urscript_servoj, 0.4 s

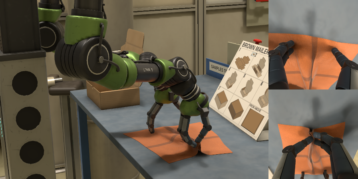R joints -26 -20 100 -24 -46 -141, 367 -116 42, 0 0 -100, -100 2 0, 0, tips 0 -9 143, 12 8 144, -12 8 144. L joints -22 -16 93 -19 -40 -150, 390 120 16, 0 0 -100, 100 -5 0, 104, tips 0 61 145, 12 -59 146, -12 -63 146. Torso joints 784. Base. Camera -264 -1239 536, 35 90 -25, 93 -37 -4
servoj([-0.4582, -0.3445, 1.7451, -0.4222, -0.8037, -2.4613]) # right
rq_move(255) # right
set_thumb([0.000, -0.009, 0.143]) # right
set_index([0.012, 0.008, 0.144]) # right
set_middle([-0.012, 0.008, 0.144]) # right
servoj([-0.3853, -0.2755, 1.6160, -0.3321, -0.7016, -2.6212]) # left
rq_move(44) # left
set_thumb([0.000, 0.061, 0.145]) # left
set_index([0.012, -0.059, 0.146]) # left
set_middle([-0.012, -0.063, 0.146]) # left
set_torso([0.784])
set_base([0.000, 0.000, 0.0000])

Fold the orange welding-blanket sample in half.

set_thumb([0.000, 0.005, 0.136]) # right
set_index([0.012, -0.003, 0.139]) # right
set_middle([-0.012, -0.003, 0.140]) # right
servoj([-0.3931, -0.2932, 1.6224, -0.3447, -0.6931, -2.6039]) # left
rq_move(14) # left
set_thumb([0.000, 0.070, 0.145]) # left
set_index([0.012, -0.067, 0.146]) # left
set_middle([-0.012, -0.065, 0.146]) # left
